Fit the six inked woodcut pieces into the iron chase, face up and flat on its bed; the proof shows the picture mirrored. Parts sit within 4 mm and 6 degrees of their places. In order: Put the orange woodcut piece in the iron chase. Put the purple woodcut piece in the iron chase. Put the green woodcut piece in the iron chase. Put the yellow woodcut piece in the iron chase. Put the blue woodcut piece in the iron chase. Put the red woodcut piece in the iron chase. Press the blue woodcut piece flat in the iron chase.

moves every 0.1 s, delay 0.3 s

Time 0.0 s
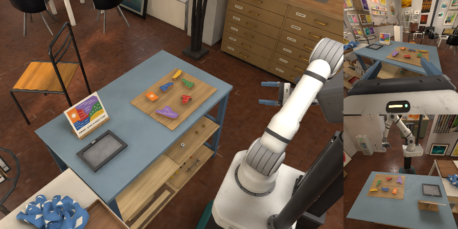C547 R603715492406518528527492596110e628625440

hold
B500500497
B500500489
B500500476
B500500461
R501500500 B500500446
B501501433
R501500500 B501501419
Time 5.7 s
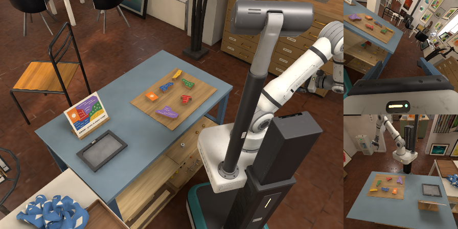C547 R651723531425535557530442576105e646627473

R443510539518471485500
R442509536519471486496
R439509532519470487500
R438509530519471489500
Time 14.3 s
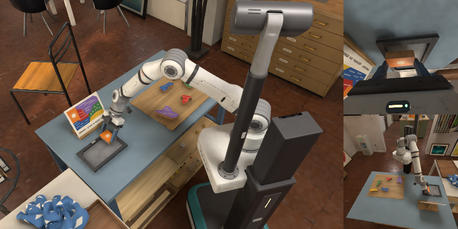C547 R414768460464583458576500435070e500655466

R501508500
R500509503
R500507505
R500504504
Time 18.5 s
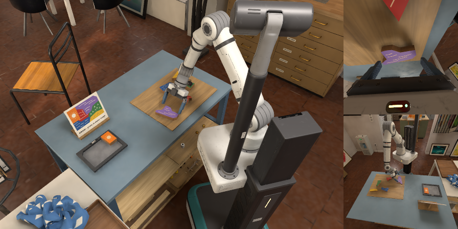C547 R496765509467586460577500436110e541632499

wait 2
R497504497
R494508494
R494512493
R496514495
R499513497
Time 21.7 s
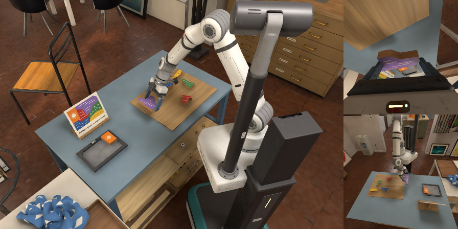C547 R467743496463589474548494413102e538620478

R463490480501520499500
R463493479502520499500
R464495478502520499500
R464498478502520499500
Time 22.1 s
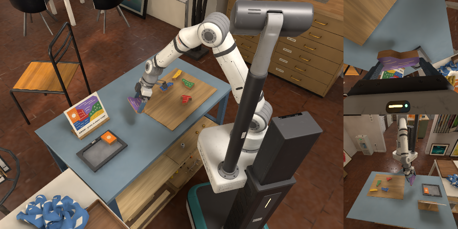C547 R452737488460591487521495402102e535618468

R465500478502520500500
R466503477502520500500
R466505476502520501500
R467508476502520501500
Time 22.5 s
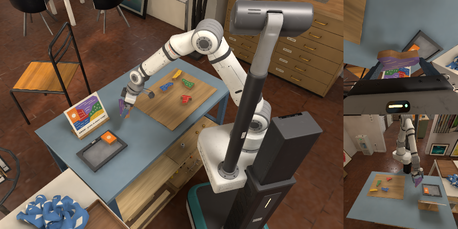C547 R437736479460592501493498400102e528620459

R468511476502520501500
R468514475502520502500
R469517474503520503500
R469520474503520503500
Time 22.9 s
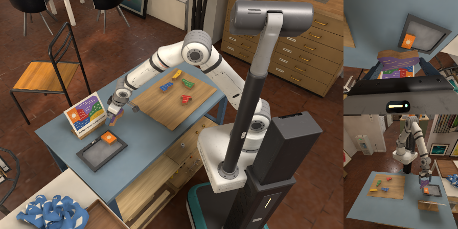C547 R423738469462591515466501406102e519626451

R470523473502520503500
R470527472502520504500
R472531472502519504500
R476532474501517504500
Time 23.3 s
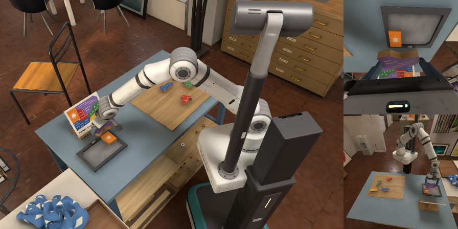C547 R410746458466589529440503420102e507637442

R480531478501514504500
R487525485501509503500
R492519490501505502500
R497511495
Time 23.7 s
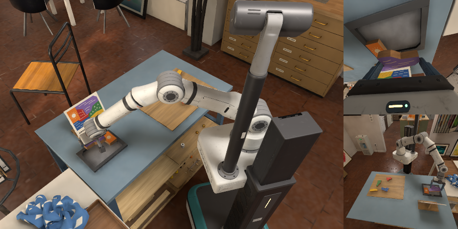C547 R399758447470587540422502438102e496656433

R499507498
hold
hold
hold
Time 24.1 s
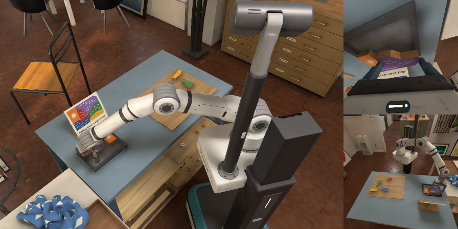C547 R396766443471586543418500443102e492667429

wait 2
R499500503
R499500505500501500500
R499501504
R500501501
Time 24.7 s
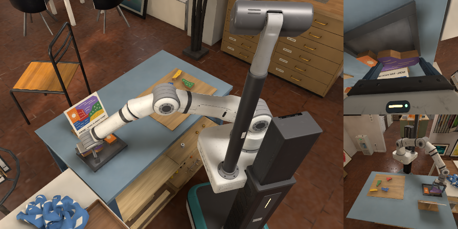C547 R396766443471586543418500443102e492667429

R500504500
R501506500
R501507501
R502506502
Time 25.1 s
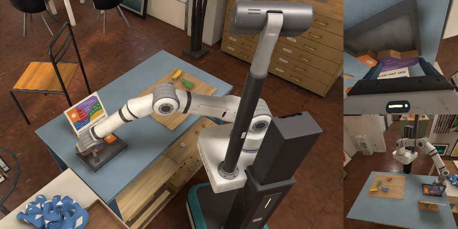C547 R396767445471586543417500444102e491668430

R502507502
R501508501
R499508500
R497506500
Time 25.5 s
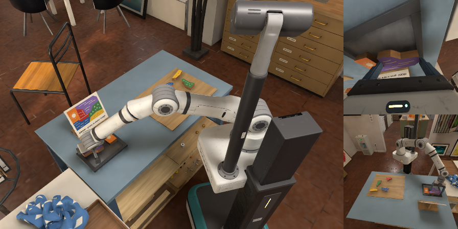C547 R396770445471586543417500444102e491669430

R498504500
R499502500
R499501500
hold
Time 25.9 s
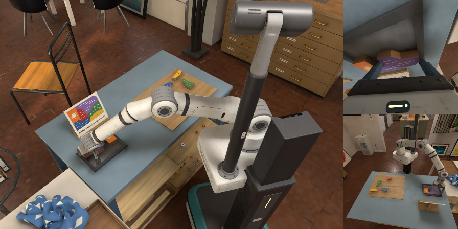C547 R396773445472586543417500444102e490672430

hold
R499500500500500500510
hold
hold
hold
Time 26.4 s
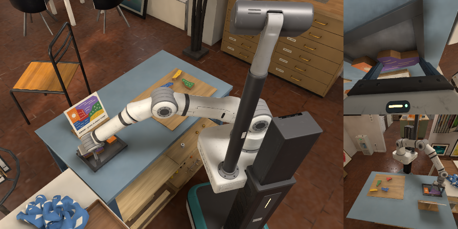C547 R396773445471586543417500444102e490672430

R501498500
R500493500
R501486501
R506482506499499500500
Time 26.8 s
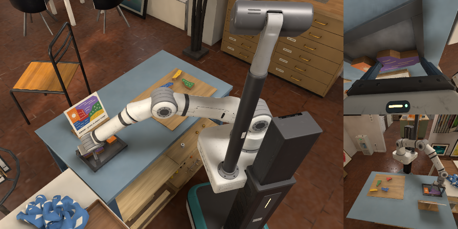C547 R395773445471586543417500444110e490673430

R514481513499496499500
R524482524497492497500
R533485534496488495500
R538488539494485494500
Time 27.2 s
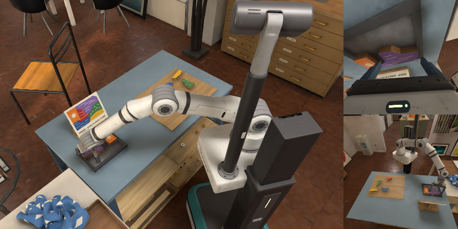C547 R396769446471586542418500443110e491668430

R539491539494483494500
R539493538494483494500
R539494538495483494500
R540495539495482494500
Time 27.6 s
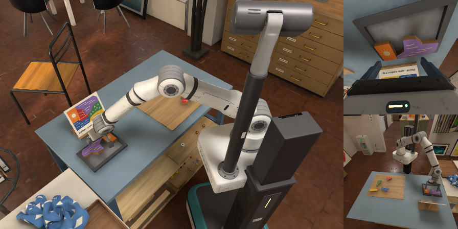C547 R408763459470590533428501431110e498651440

R540496539495482494500
R540497539495482494500
R540497539496481494500
R541497539496481494500
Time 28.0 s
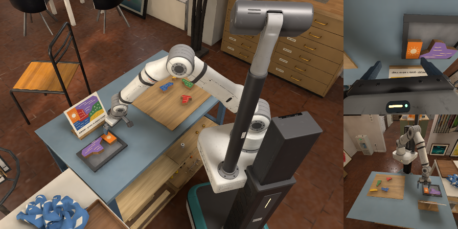C547 R424760474471594518447500415110e507640454

R541498539496481494500
R541498539496481494500
R541499540497481495500
R541499540498481495500
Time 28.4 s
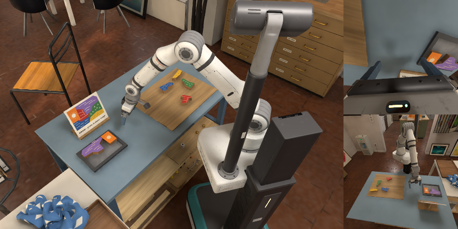C547 R441759491476597505471498404110e515634467

R541499540498481496500
R541500540499481496500
R541500540499481496500
R541500540500480496500
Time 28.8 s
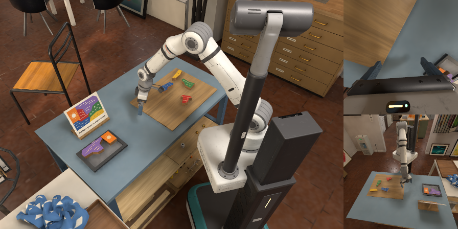C547 R457758507483598495497494400110e522632479

R541501541500481497500
R541502541501481497500
R541502541502481497500
R540501542502481498500
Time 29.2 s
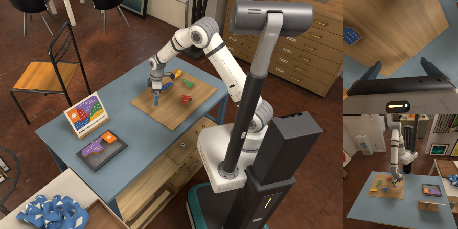C547 R474758524490599489524491403110e529633489

R541502542503481498500
R541503542503481498500
R540504541504481499500
R540505542505481500500
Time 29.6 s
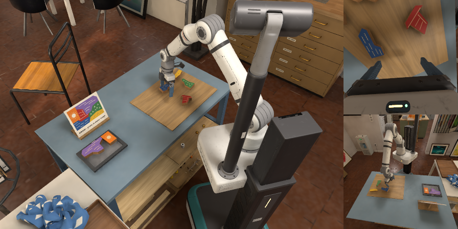C547 R490759542496599488549492413110e536635499

R539506541505482500500
R535508537505484500500
R530509533505486500500
R522509524504490500500
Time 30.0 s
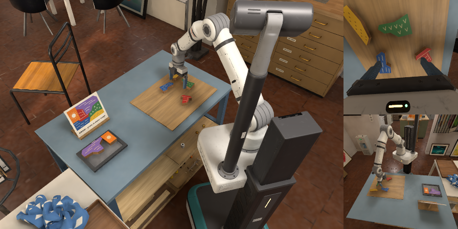C547 R507760559500600493571495430110e543637507

R515509516503494500500
R507507508
R503504503
hold
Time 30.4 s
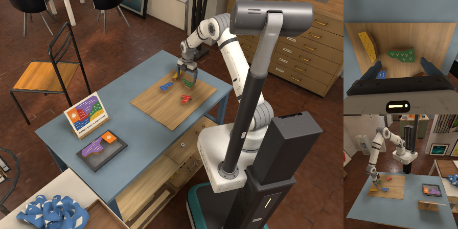C547 R519764573500600498583499445110e549641514

hold
hold
hold
hold
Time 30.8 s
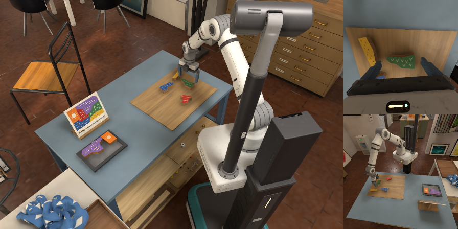C547 R521766575500600500585500447110e550643515

R500506499
R500511499
R500515499
R500514500
R500513500
R500510500
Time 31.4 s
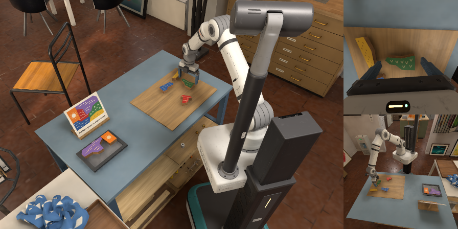C547 R521769575500600500585500447110e549644516

R500506500
R500503500
R500502500
hold
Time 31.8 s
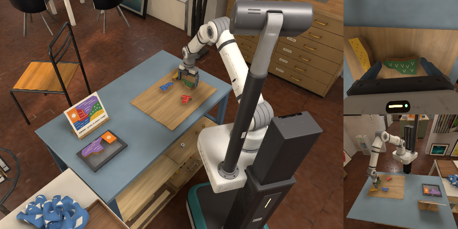C547 R521774575500600500585500447110e549647518

hold
hold
R500499500500500500473
hold
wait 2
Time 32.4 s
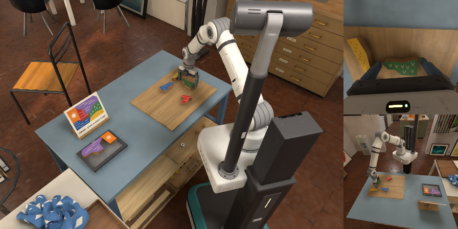C547 R521775575500600500585500447110e548648518

hold
hold
R500495499
R499485499
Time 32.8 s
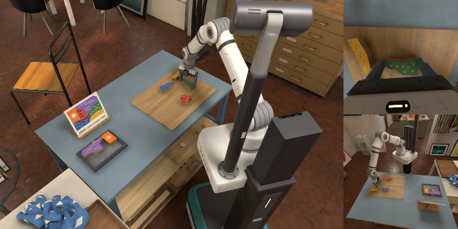C547 R521775575500600500585500447090e548648518

R494478492500501500490
R485477481500504500500
R475482470500508500500
R468485462500511500500
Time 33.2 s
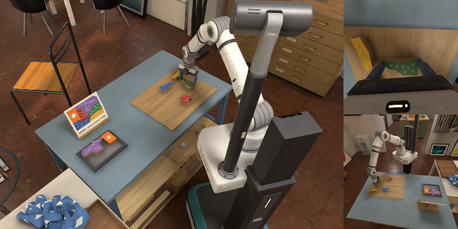C547 R521771575500600500585500447090e549646517

R465489458499513500500
R465491457499514500500
R465493457499515500500
R465493457500515501500
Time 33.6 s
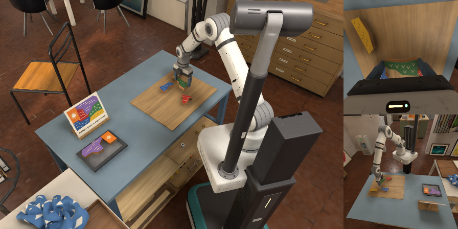C547 R510764562500600500577500437090e545638509

R464494457500515501500
R464495457499515500500
R464497457499515500500
R465497457499515500500
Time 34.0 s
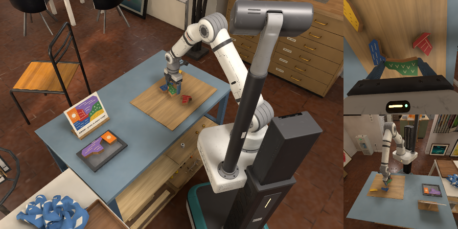C547 R496761544500600500562500422090e538633498

R465497457500515500500
R465497457500516500500
R464498457500516501500
R464498457499516501500
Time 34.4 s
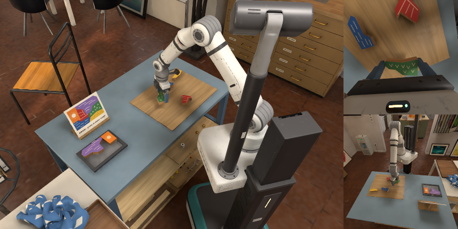C547 R482760526501600500544500410090e530631488

R465499457499515500500
R465499457499515500500
R464499457500516501500
R465499457500516501500
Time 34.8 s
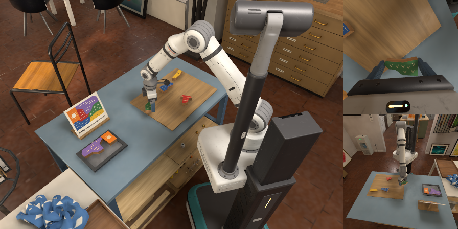C547 R467759508500600500522500402090e523631478

R465500456499516500500
R464501457499516500500
R464501457499516500500
R465502457500516501500
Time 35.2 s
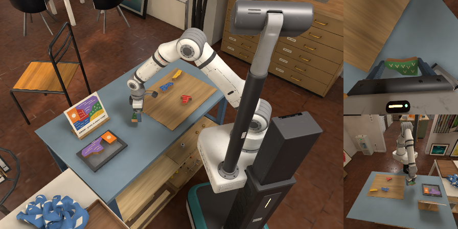C547 R453759490500600500500500400090e516634468

R465502457500516501500
R465502457500515500500
R465503457499515500500
R465504457499516501500
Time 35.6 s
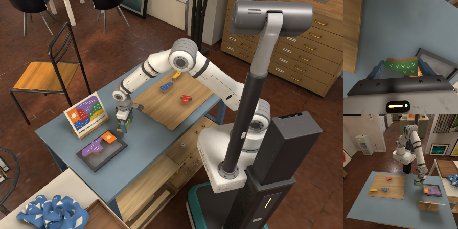C547 R439759472500600500477500403090e508639459

R465504457499516501500
R465505457500515500500
R467507460500514500500
R470509464500513501500
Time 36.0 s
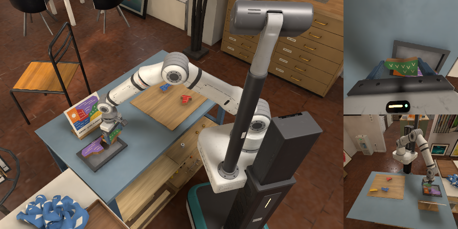C547 R424761454500600500455500411090e501647449

R477509472499510501500
R484509480499507500500
R490508489
R495506495500501501500
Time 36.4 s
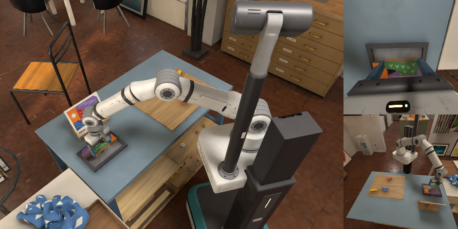C547 R411764438500600500439500421090e494660440

R499503498
R500500500
hold
hold
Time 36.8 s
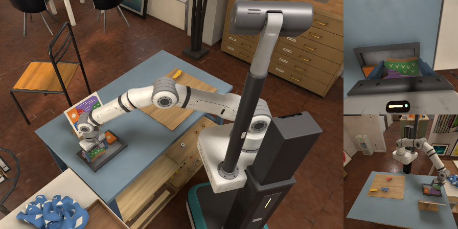C547 R408767434500600500435500424090e491667437

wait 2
R500502501
R501505501
R501509501
R501510501
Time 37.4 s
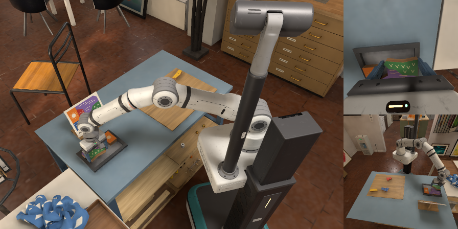C547 R408767434500600500435500424090e491667437

R500511500
R499511500
R496510501
R494507502
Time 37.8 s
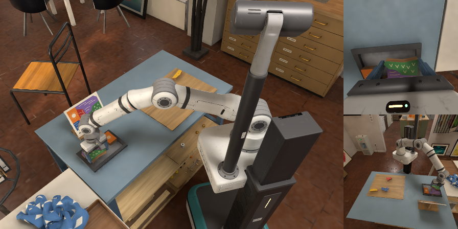C547 R408770434500600500435500424090e490668438

R495505502
R497503500
hold
hold
